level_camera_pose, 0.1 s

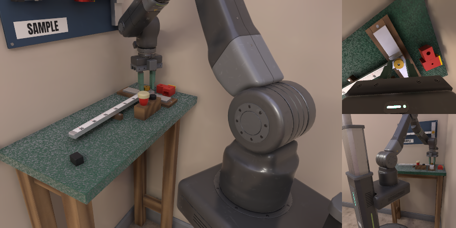R -77 344 906, 0 100 0, 80 0 61, 37. Base. Camera 1241, 2 45 89, 100 -5 0
R481586476500600500580500561037 B500500500

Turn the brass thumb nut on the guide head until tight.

R481586476501600500567500574016
